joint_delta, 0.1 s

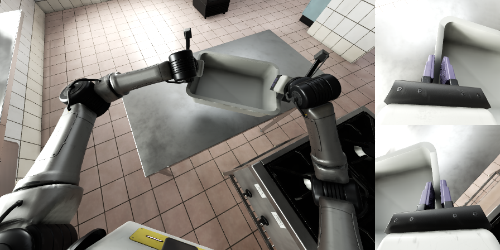R joints 53 35 -35 105 -148 84 42, 648 -239 321, 77 6 -64, -1 -99 -11, 16. L joints 77 30 -72 101 -144 80 69, 652 101 321, 76 -6 -64, -1 -100 8, 16. Torso joints 486. Base. Camera 218 16 698, 40 11 -91, 26 -97 0

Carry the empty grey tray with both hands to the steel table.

R500501500501499502500496 L501498498500498505501496 B523520527
